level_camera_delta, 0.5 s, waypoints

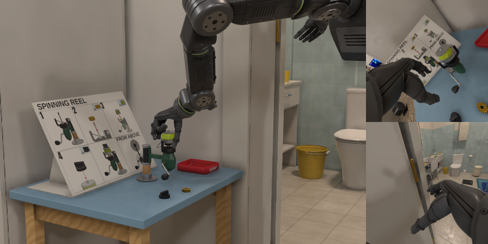R 399 -23 1769, -71 66 27, 33 -2 94, 81, tips 13 -10 103, 18 89 104, 3 90 105, -11 90 102, -24 88 86. L -52 279 1441, -21 97 11, 73 23 -65, 56, tips 13 -4 105, 20 -73 106, 5 -74 106, -8 -34 55, -18 -33 49. Base. Camera 437, 0 16 99, 100 0 0

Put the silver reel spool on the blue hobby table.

R500500500 L505477596488511478501t500500500i500500500m500500500r500500499l501500501 B500500500
